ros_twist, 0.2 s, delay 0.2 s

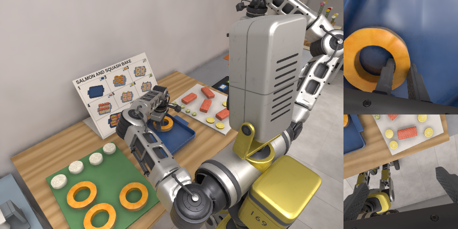R 325 -326 423, 0 0 -100, 0 -100 0, 110. L 505 -31 26, 0 0 -100, -50 87 0, 21. Base. Camera -89 412 755, 57 -50 -65, -64 -77 3

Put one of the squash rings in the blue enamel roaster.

right_twist: {linear: {x: 0.000, y: 0.000, z: 0.000}, angular: {x: 0.00, y: 0.00, z: 0.00}}
right_gripper: {position: 0.110}
left_twist: {linear: {x: 0.000, y: 0.000, z: 0.000}, angular: {x: 0.00, y: 0.00, z: 0.00}}
left_gripper: {position: 0.042}
cmd_vel: {linear: {x: 0.000, y: 0.000}, angular: {z: 0.00}}
